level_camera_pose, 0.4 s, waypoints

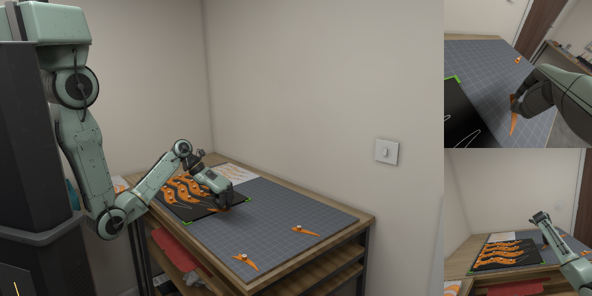R -30 549 1056, 11 98 13, 85 -3 -53, 2, tips 20 40 149, 22 70 150, 8 53 81, -13 50 72. Base. Camera 628, -2 29 96, 100 7 0
R492637514511598513585497447002t500500500i500500500m500500500r500500500 B500500500

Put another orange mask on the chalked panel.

R490637526501598518600498508000t500505499i501495499m500499500
